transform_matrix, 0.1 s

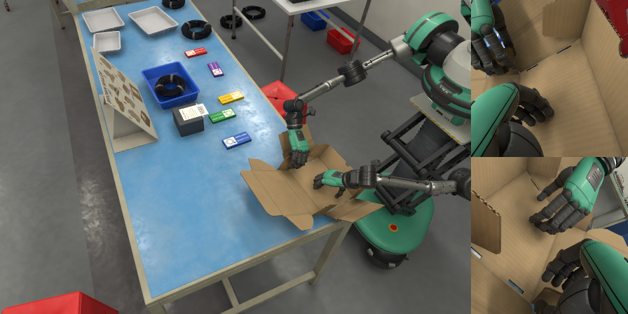R 638 -100 801, 28 7 -96, -10 99 4, 24, tips 16 29 123, 21 68 125, 4 70 124, -13 71 121, -28 72 109. L 565 53 767, 1 0 -100, -34 94 -1, 56, tips 15 -11 124, 21 -82 125, 4 -82 125, -12 -84 122, -28 -86 109. Base. Camera 1191 566 1794, -26 -59 -76, -92 39 1
right matrix: -0.954 -0.100 0.281 0.638 -0.084 0.994 0.069 -0.100 -0.286 0.043 -0.957 0.801; gripper: 0.024; thumb: 0.016 0.029 0.123; index: 0.021 0.068 0.125; middle: 0.004 0.070 0.124; ring: -0.013 0.071 0.121; little: -0.028 0.072 0.109
left matrix: -0.939 -0.344 0.012 0.565 -0.344 0.939 -0.005 0.053 -0.010 -0.008 -1.000 0.767; gripper: 0.056; thumb: 0.015 -0.011 0.124; index: 0.021 -0.082 0.125; middle: 0.004 -0.082 0.125; ring: -0.012 -0.084 0.122; little: -0.028 -0.086 0.109
base: 0.000 0.000 0.000

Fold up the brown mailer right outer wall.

right matrix: -0.954 -0.099 0.282 0.640 -0.083 0.994 0.069 -0.100 -0.288 0.042 -0.957 0.799; gripper: 0.031; thumb: 0.015 0.024 0.124; index: 0.021 0.070 0.126; middle: 0.004 0.069 0.124
left matrix: -0.940 -0.340 0.006 0.562 -0.340 0.940 -0.008 0.055 -0.003 -0.009 -1.000 0.755; gripper: 0.055; thumb: 0.015 -0.013 0.124
